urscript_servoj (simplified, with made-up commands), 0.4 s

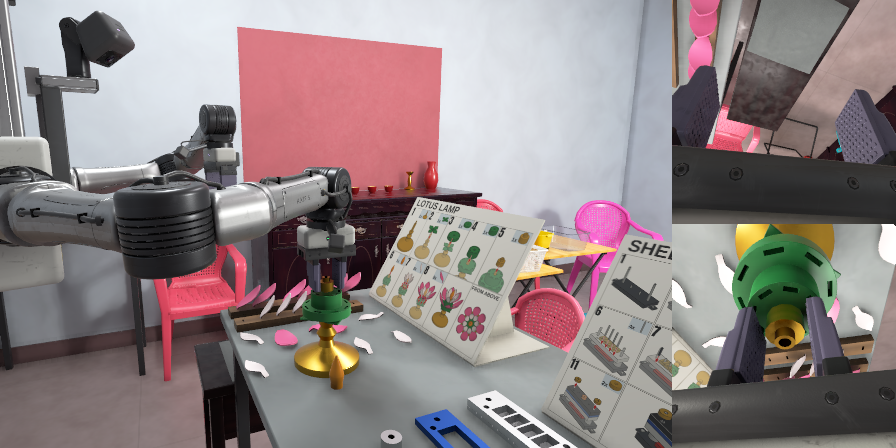R joints 92 73 -89 101 91 -93 -48, 482 -454 937, 0 0 -100, -97 23 0, 35. L joints 92 10 -65 98 96 -115 89, 448 -18 1077, 0 0 -100, 0 100 0, 94. Torso joints 226. Base. Camera 66 -1083 1178, 56 81 -17, 82 -57 0
right: servoj([1.6105, 1.2687, -1.5467, 1.7677, 1.5954, -1.6237, -0.8372])
right: rq_move(160)
left: servoj([1.5990, 0.1821, -1.1262, 1.7100, 1.6681, -2.0116, 1.5560])
left: rq_move(0)
set_torso([0.226])
set_base([0.000, 0.000, 0.0000])

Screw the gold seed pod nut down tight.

right: servoj([1.6121, 1.2683, -1.5457, 1.7673, 1.5949, -1.6312, -1.7829])
left: servoj([1.6015, 0.1817, -1.1248, 1.7081, 1.6702, -2.0132, 1.5559])
set_torso([0.225])
set_base([0.000, 0.000, 0.0002])
